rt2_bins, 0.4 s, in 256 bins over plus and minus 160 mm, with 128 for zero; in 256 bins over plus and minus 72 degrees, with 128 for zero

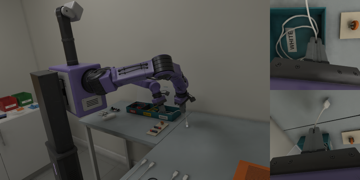R 581 -315 92, 26 16 -95, -97 -2 -26, 2. L 565 -161 40, 4 -33 -94, -100 0 -4, 3. Base. Camera -336 -1012 573, 60 76 -26, 76 -64 -12

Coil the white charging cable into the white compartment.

0 128 128 128 128 128 128 255 132 129 125 127 126 129 217 128 128 128
